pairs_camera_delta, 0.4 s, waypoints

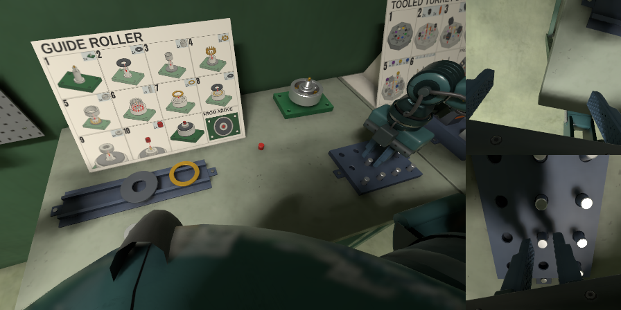R 347 6 536, 0 62 78, 48 69 -55, 24. L -416 137 300, 0 62 78, 96 -23 18, 110. Base. Head -17 52. Camera 466, 0 -62 -78

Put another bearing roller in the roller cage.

R: position x=+0 y=+4 z=+6 rotation rx=+0.1 ry=+0.3 rz=+0.4 grip=-16 | base forward=+0 left=+0 turn_left=+0.0
